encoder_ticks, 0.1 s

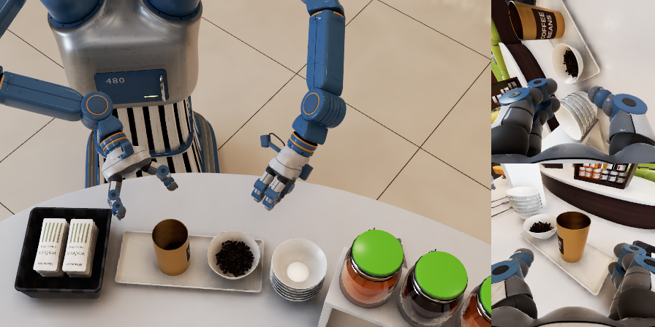R joints 35 82 56 113 3 -49 3, 594 31 130, 84 43 -35, 45 -89 0, 102, tips 0 -63 116, 15 61 117, -15 62 117. L joints 53 60 54 74 -30 41 -60, 632 304 149, 47 -51 -72, -49 53 -69, 38, tips 0 31 116, 15 -29 117, -15 -29 117. Torso joints 193. Camera 1421 136 1436, -56 8 -82, 11 99 2
2452,2980,2680,3328,2083,1489,2080,102,0,-63,116,15,61,117,-15,62,117,2652,2727,2660,2892,1709,2517,1364,38,0,31,116,15,-29,117,-15,-29,117,193

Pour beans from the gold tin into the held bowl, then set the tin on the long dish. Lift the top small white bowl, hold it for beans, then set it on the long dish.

done
